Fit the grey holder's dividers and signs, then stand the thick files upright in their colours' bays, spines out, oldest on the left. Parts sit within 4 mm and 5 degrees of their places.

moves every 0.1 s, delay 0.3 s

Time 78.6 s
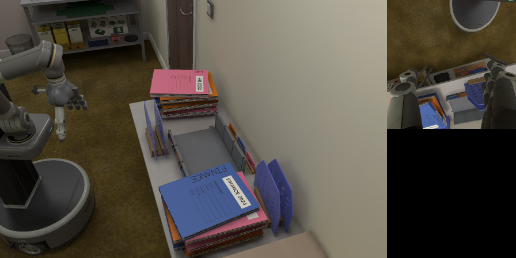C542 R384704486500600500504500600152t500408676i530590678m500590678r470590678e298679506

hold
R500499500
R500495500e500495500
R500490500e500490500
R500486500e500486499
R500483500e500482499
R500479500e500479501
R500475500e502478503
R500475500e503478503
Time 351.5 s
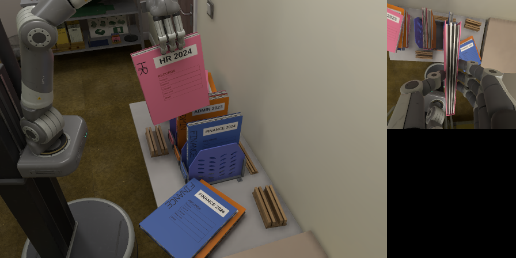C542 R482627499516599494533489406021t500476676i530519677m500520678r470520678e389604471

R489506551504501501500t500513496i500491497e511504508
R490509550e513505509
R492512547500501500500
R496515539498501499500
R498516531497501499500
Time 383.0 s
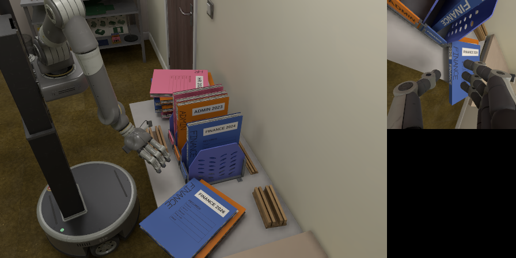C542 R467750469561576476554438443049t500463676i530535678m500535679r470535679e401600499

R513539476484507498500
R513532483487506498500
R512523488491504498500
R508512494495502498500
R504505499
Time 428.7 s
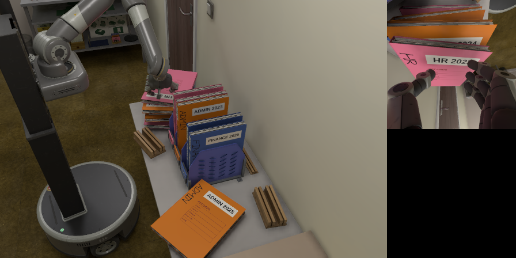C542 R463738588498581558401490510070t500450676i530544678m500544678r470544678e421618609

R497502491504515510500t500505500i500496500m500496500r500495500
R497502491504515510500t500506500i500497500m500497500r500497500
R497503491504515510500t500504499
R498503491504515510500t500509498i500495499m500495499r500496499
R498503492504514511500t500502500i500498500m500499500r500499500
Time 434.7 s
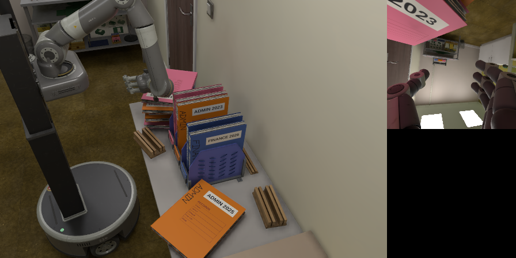C542 R434727595449536578418509443105t500435676i530564678m500563678r470563678e436612564

R496499507507486490500
R497499506507486490500t500497500i500503500m500503500r500503500
R497499506507486490500t500497500i500503500
R496498507507486490500
R497499506507486490500
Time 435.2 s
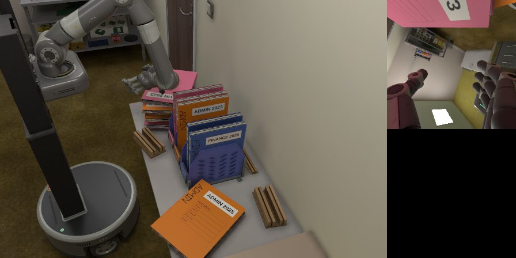C542 R432726599437538568440532427113t500431676i530567678m500567678r470567678e435611565

R498500506507486490500t500497500i500503500m500503500r500503500
R498500506507486491500
R498499506507486491500
R498499506507485491500
R498500505507485491500t500497500i500503500m500503500r500503500
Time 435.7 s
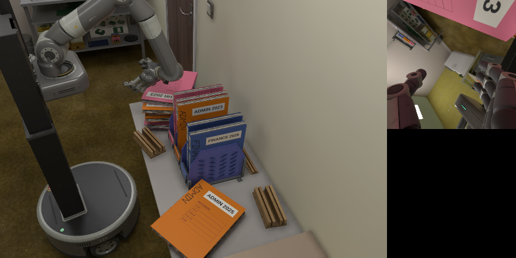C542 R430726602428543555470552420120t500427676i530571678m500571679r470571678e434609567

R499500506507486492500
R499500506507486492500t500496500i500503500m500503500r500503500
R499501506508485492500t500496500i500503500m500503500r500503500
R499501505508485492500
R500501505507485492500t500499500
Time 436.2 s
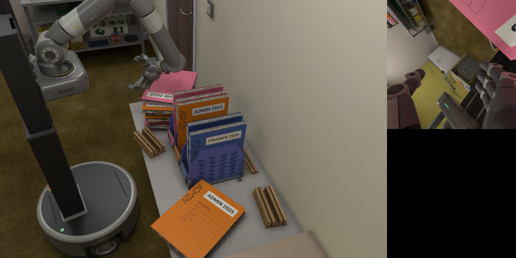C542 R429726605423549540502565424127t500424676i530574678m500574679r470574679e432608570

R501500506507485492500t500498500i500503500m500503500r500503500
R500500506508485493500t500498500
R500501506508485493500
R501501506508485493500
R501501506508485493500t500497500i500503500m500502500r500502500
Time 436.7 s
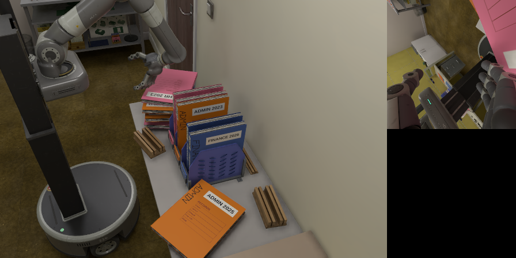C542 R429727608421556525534573441135t500420676i530578678m500578679r470578679e430606573

R501501506507484493500
R502501505507485494500t500498500
R501500503504492496500
R501500501501498499500
R500500500
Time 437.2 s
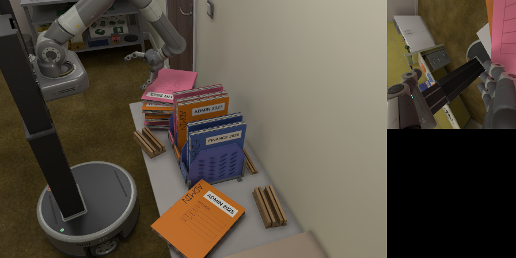C542 R429727611424564510558574466141t500417676i530582678m500581679r470581678e429605576

R500501500500500500500
hold
R500500500501499499500
R501500502503493497500
R501501505506487495500t500498500i500502500m500502500r500502500
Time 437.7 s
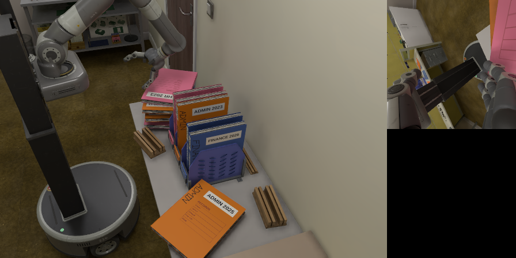C542 R430728611425565508561574471142t500416676i530582678m500581679r470581678e428605577

R502501507508485494500
R503501506508484494500t500497500i500503500m500504500r500504500
R503501506507484495500t500497500
R503502506507484495500
R503502506507484494500
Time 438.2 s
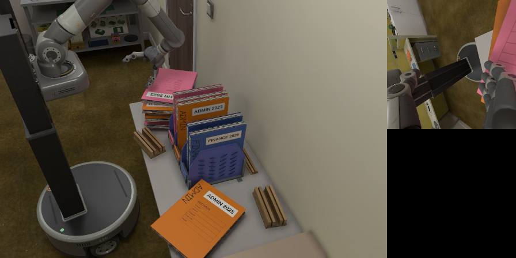C542 R431728613429570501570571491146t500414676i530584678m500583678r470583678e427604578

R503501506507484494500t500498500i500503500m500502500r500502500
R504501507507483495500
R505502507507483496500r500502500
R505503506507484496500
R504502506507484495500t500498500i500502500m500502500r500502500
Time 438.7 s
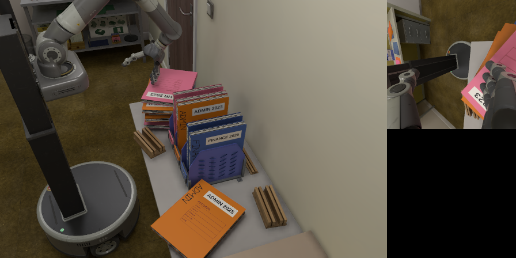C542 R433729616438578490575562524152t500411675i530588678m500587678r470587678e424602581

R504502507507483495500
R504502507507483496500t500498500m500502500
R505502506507484496500
R506502506507483496500
R506502507506483496500
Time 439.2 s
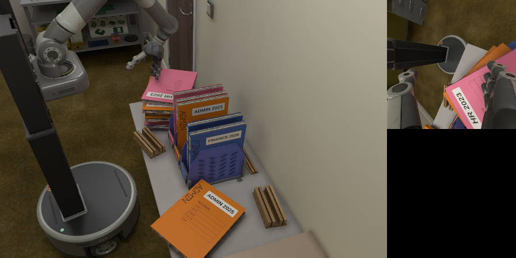C542 R436731620449585483566551555152t500408675i530591678m500590678r470590678e423601583

R506503508506483496500
R506503508506483496500
R506503506506483496500
R506503507506483496500
R507503507506483496500
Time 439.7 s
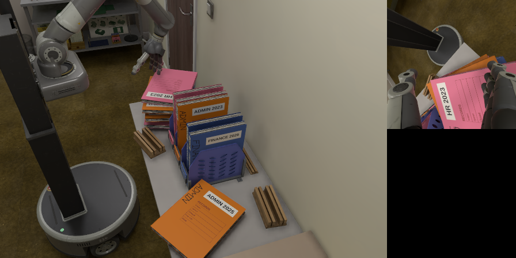C542 R439733624462590479547538580152t500407675i530591678m500591678r470590678e421600584

R507503507506483497500
R507503507506483497500
R507504507506483496500
R507504508506483496500
R507504508505482497500
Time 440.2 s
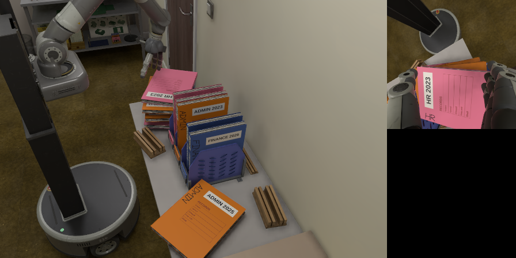C542 R443734628475595480519525595152t500407675i530591678m500591678r470590678e420599585

R507504507505482497500
R507505507505483497500
R507505507505483497500
R507506507505482496500
R507506507506483496500
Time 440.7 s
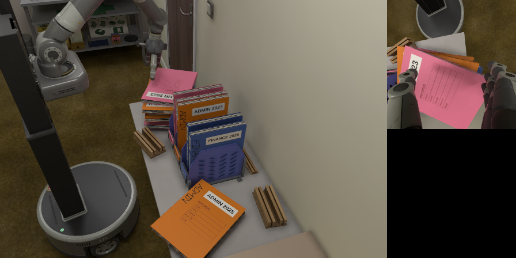C542 R448737632487598483486515598152t500407675i530591678m500591678r470590678e420599585

R507506506505483497500
R506507505505483497500
R505508505505482497500
R504508504505483497500
R502508502504488498500
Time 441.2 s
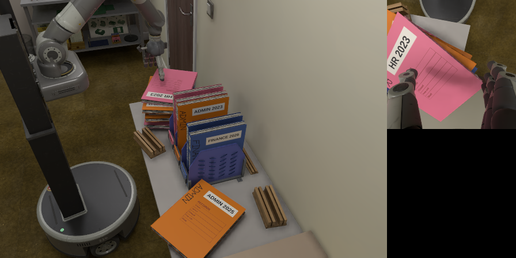C542 R452740636498600490454507589152t500407675i530591678m500591678r470590678e421599584

R501508500502492499500
R501506501501496499500
hold
hold
hold
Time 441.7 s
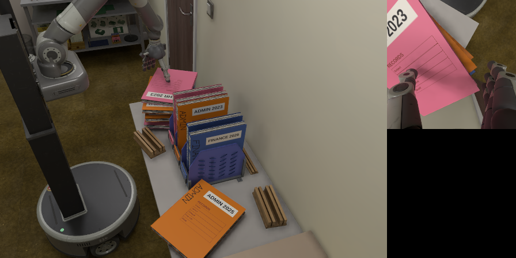C542 R453745638503600497434504575152t500407675i530591678m500591678r470590678e423601582

R502506498
R504513497
R503515498
R502513500500501500500
R504508502500505500500t500500501
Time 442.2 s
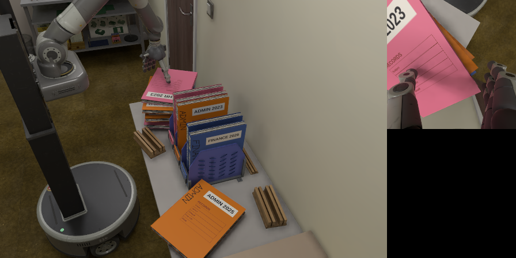C542 R454747637503600497435504576152t500407675i530591678m500591678r470590678e423601583

R508507504501509501500t500501501
R513506506501514502500
R519505508502518502500t500503502
R522505509503522502500t500504502
R523505509503523502500
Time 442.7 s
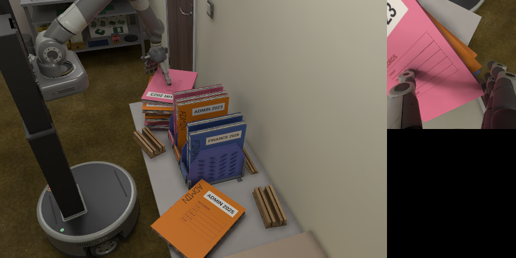C542 R456750639504600495441507581152t500405675i530591678m500591678r470591678e425605587

R525505508502524502500t500506503e513516499
R526505507502525501500t500507503
R528505506503525501500
R528505505503524501500t500508503
R529505503503524501500
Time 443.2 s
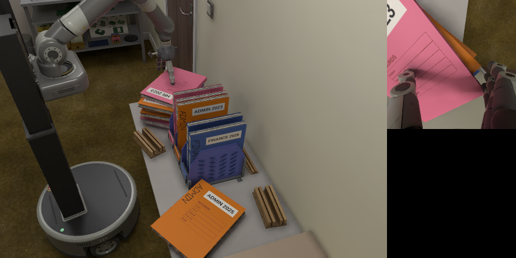C542 R468751644502600494470507595152t500404675i530591678m500591678r470591678e428611590

R529505502503524501500t500509504
R529505499503524500500
R529505498503524500500t500509504r500498501
R529505496503525500500t500510504
R528505494503524500500
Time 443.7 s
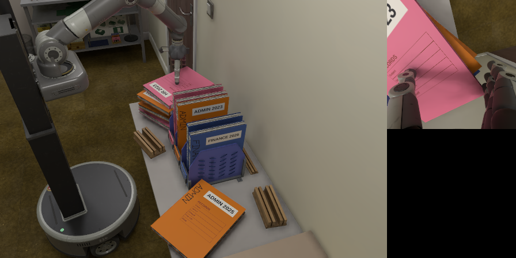C542 R483751646500600493506507600152t500405675i530591678m500591678r470592677e432619593

R523505494503520500500t500510504
R516504495503515499500t500510504r500496502
R504500499503505499500
R493495502503497499500t500510504r500495502
R490485502503497499500t500510504r500495502
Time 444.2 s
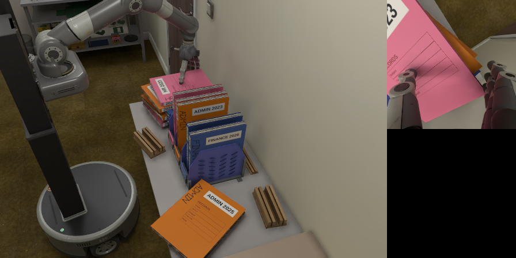C542 R496750645497600494537507593152t500406675i530591678m500591678r470593677e436627594

R491477497503501499500r500498501
R491481478503504499500t500498499r500501499
R489489459503505499500t500493498r500502499
R489495451503505500500t500492497
R488497451503504500500
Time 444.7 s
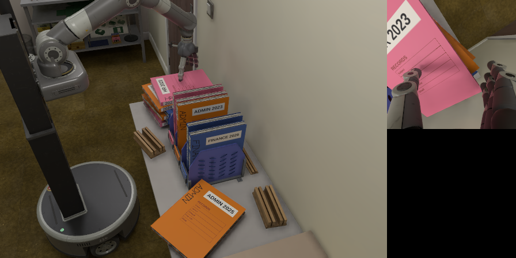C542 R493744643499600497535504594152t500415679i530591678m500591678r470588679e434620591

R488499451502504500500
R488499451502505499500
R487500451502505499500
R487502454502504499500
R491507467502503499500
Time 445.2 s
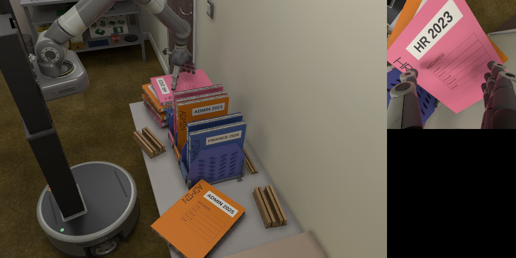C542 R486741616501600502543498590152t500408676i530591678m500591678r470590678e429605574

R495511482501502500500
R498509493
R500504497
R500500499500500500500
hold
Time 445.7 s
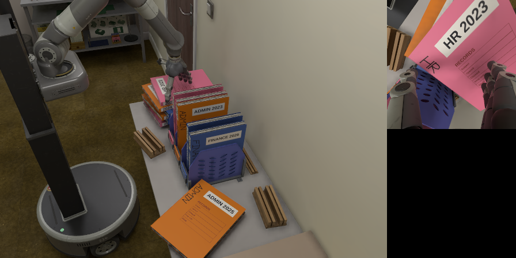C542 R482744598503600506549494587152t500407676i530591678m500591678r470590678e426599561

R500500500
hold
R499501500
R496507500
R494513501
R496515501
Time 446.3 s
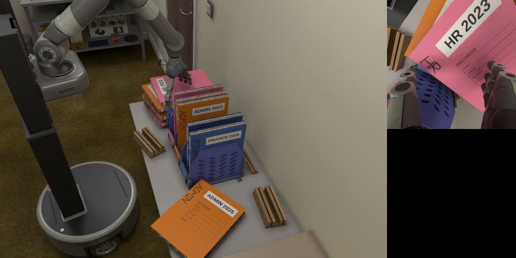C542 R482745598503600506549494587152t500407676i530591678m500591678r470590678e427599561

R498514500
R497508502500504500500
R492506504499509501500
R488505508498513501500
R483505512499519502500
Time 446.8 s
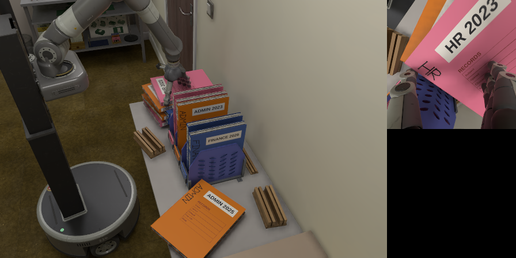C542 R480750598504600507549492587152t500407676i530591678m500591678r470591678e429602562

R482505513499522502500m500498500
R483505514498523502500
R482505516498523502500t500501501r500498501
R481505518499523502500i500499501m500498501
R481504520499523502500t500502501
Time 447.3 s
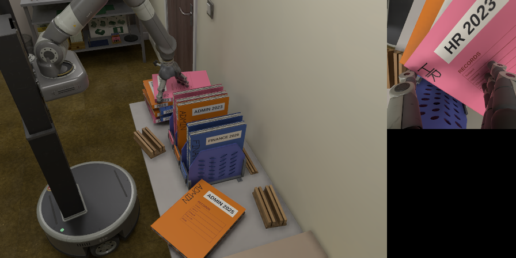C542 R473751603506600506568492573152t500406675i530591678m500591677r470592678e425599568

R483505521499523502500
R485505522499523502500i500499500m500498502e491503527
R487505522499522502500r500497501e491503526
R490505519499519502500e493504523
R493504513499515502500m500497501
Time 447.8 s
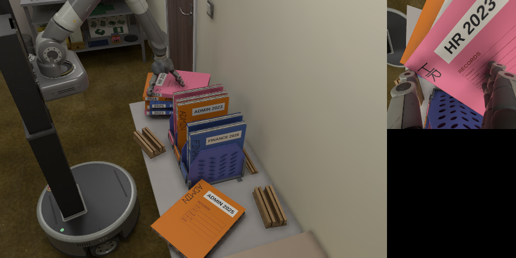C542 R464750612507600505588492546152t500407676i530591678m500591677r470592678e419596581

R499500502499505502500t500503501
R503494492499497502500t500502500i500495500m500494500r500494501
R503484490499498502500t500501500i500494500
R501476495498502500500i500492500m500493500r500492500
R496476507496507495500i500489500m500490499r500490499e476485510
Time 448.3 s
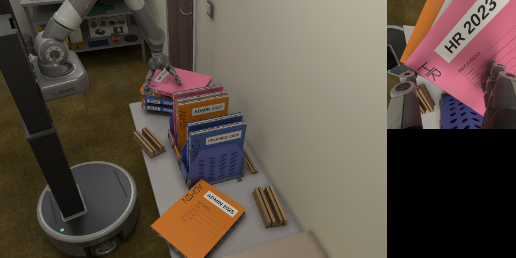C542 R461750618508600503594492533152t500408676i530590678m500590679r470590678e415596588

R491481517494510491500t500499500i500488500m500490499r500490499e469488523
R488488523494512489500i500489499m500490499r500490499e467493532
R487493526495512488500i500489500m500489500r500489500e467499537
R487498525496511488500i500488500m500488500r500488500e468503538
R487500524496510488500i500488500m500488500r500488500e468506538
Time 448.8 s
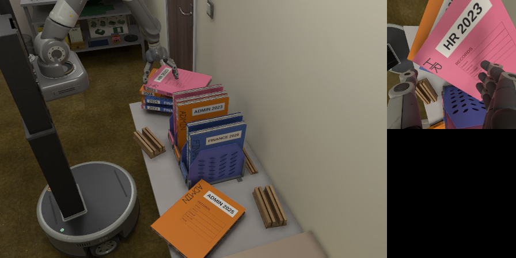C542 R460739620516599496596486524144t500407676i530573678m500575678r470575678e405589590

R486502524497510487500i500488500m500488500r500488500e467509538
R485505523498510485500i500488500m500488500r500488500e466513538
R485507522499510485500i500488500m500488500r500488500e464516537
R485507520499509485500i500488500m500488500r500488500e461520538
R486508518500508484500i500488500m500488500r500488500e457523537
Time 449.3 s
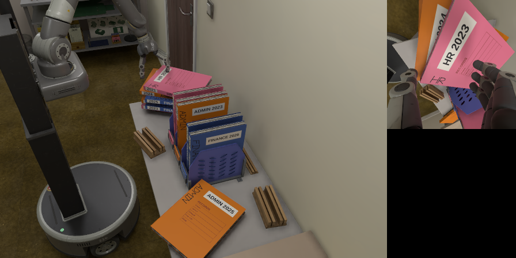C542 R452738634536592484593464505126t500407676i530556678m500557678r470557678e388591609

R486510517501508484500i500489500m500488500r500488500e454528536
R486511515501508484500t500506502i500499500m500499500r500499500e453532533
R487511513502507483500t500502500i500498500m500499500r500499500e454535530
R489513511502506483500t500510500i500497500m500497500r500497500e457537526
R492514509502506484500t500509499e462541523
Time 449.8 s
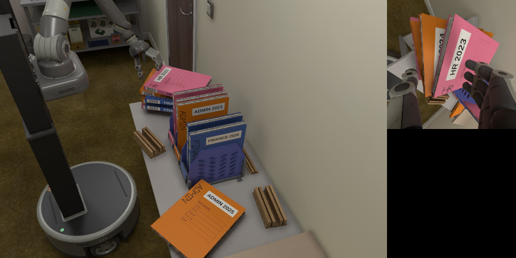C542 R445743644558578476578439490109t500407676i530538678m500539678r470539678e366602629

R499514505502505488500t500510499
R504513501502503492500t500514499m500498500
R505509498501501495500t500520500r500499500
R502504498t500522500
Rt500509500i500499500m500499500r500499500
